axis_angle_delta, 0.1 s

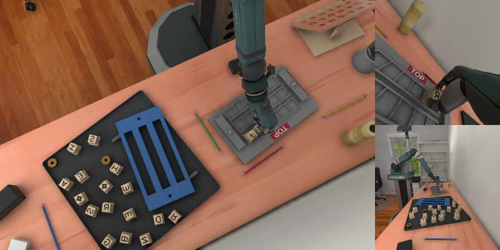R 99 641 809, 11 13 -98, -6 99 13, 12, tips 15 27 124, 16 64 125, 7 44 70. Base. Camera 425 767 1849, -10 -22 -97, -90 44 0

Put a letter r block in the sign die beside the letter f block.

position: 0.0 0.3 -0.4; rotation: -1.00 0.07 0.00 2.7; gripper: 0.0; thumb: 0.0 0.4 -0.1; index: 0.0 -0.4 -0.1; middle: 0.0 0.0 0.1
base: 0.0 0.0 0.0
